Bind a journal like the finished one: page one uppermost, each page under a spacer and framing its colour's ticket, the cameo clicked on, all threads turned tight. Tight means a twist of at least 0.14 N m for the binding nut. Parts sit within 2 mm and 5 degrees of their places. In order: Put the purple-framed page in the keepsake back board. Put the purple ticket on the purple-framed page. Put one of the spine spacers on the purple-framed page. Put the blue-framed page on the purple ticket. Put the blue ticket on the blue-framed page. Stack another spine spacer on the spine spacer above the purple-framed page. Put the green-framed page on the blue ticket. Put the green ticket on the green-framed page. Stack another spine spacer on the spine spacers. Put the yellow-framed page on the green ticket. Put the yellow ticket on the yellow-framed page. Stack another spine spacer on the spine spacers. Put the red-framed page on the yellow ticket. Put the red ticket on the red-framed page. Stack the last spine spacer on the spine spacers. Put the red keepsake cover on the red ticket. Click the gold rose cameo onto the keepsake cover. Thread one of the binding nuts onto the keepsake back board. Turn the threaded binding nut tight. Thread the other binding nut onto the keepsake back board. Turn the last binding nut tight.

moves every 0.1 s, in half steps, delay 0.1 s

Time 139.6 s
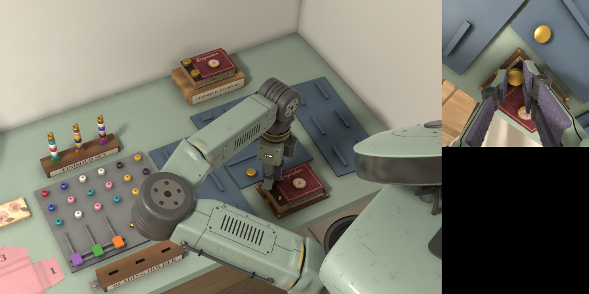C548 R529816518500600500549500587020e475752446

R500500500500616500500
R500500500500616500500e492536504
R500500502500614500500
R500500500498614500500
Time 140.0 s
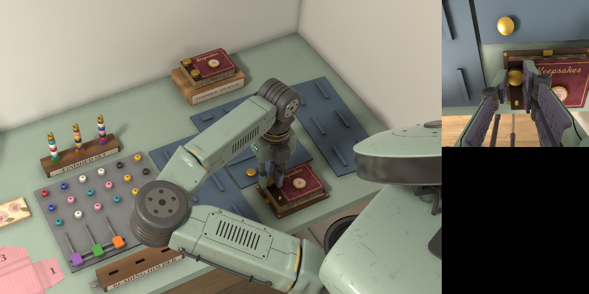C548 R529816518500600500594500533020e473757447

R500500500500614500500
R500500500500616500500
R500500500500616500500e498532508
R500500502500614500500
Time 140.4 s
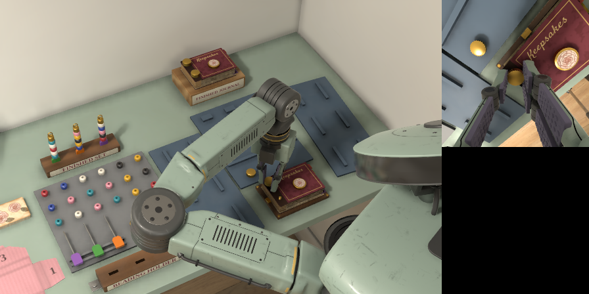C548 R529816518500600500589500454020e473763448

R500500500500616500500
R502500500500616500500
R502500500498614500500e502488502
R502500500498616500500
